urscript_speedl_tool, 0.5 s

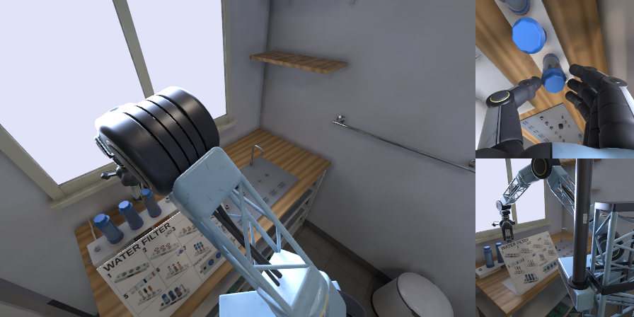R -410 617 514, -1 100 8, -26 -8 96, 49, tips 0 -38 176, 30 35 178, 0 35 178, -30 35 178. Base. Camera 1636, 0 64 77, 100 0 0

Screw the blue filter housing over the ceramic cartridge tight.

speedl(in_tool([-0.001, 0.000, 0.001, -0.03, 0.13, -1.62]), a=5)
rq_move(173)
set_thumb([0.000, 0.000, 0.000])
set_index([0.000, 0.000, 0.000])
set_middle([0.000, 0.000, 0.000])
set_ring([0.000, 0.000, 0.000])
set_base([0.000, 0.000, 0.000])
